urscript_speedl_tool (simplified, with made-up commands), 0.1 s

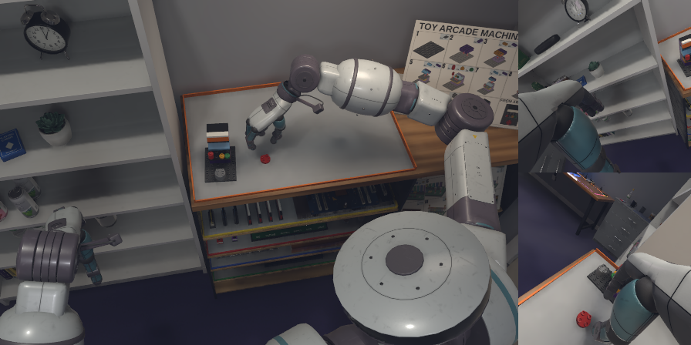R 11 1100 836, -4 100 -1, -93 -5 -38, 27, tips 21 25 153, 22 92 155, 8 54 93. L -370 908 406, 0 100 0, 47 0 -88, 119, tips 21 14 152, 30 -130 154, 6 -130 154. Camera 1183, 0 83 55, 100 0 0

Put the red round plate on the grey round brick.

right: speedl(in_tool([0.000, 0.000, 0.000, 0.00, 0.00, 0.00]), a=5)
right: rq_move(162)
right: set_thumb([0.000, -0.091, 0.010])
right: set_index([-0.005, 0.116, 0.010])
right: set_middle([0.000, 0.000, 0.000])
left: speedl(in_tool([0.000, 0.000, 0.000, 0.00, 0.00, 0.00]), a=5)
left: rq_move(0)
left: set_thumb([0.000, 0.000, 0.000])
left: set_index([0.000, 0.000, 0.000])
left: set_middle([0.000, 0.000, 0.000])
